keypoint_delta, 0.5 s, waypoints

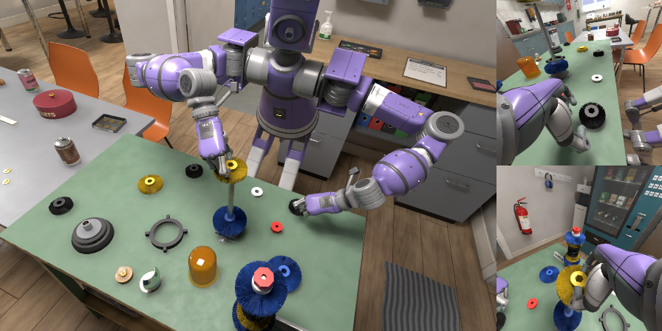R -9 495 490, 39 92 -1, -3 0 -100, 17, tips 17 25 106, 17 68 108, 6 45 63, -10 44 56. L 258 725 554, -5 92 40, 99 0 13, 29, tips 16 -16 107, 16 -78 108, 6 -43 74, -10 -40 66. Base. Camera 776, 5 70 71, 100 -8 0

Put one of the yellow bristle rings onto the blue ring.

R506503498501501484501501514t499502498i500495498m500500500r500499500 L500500500503500501495500500t500501500i500501500m500499499r500500500 B500500500
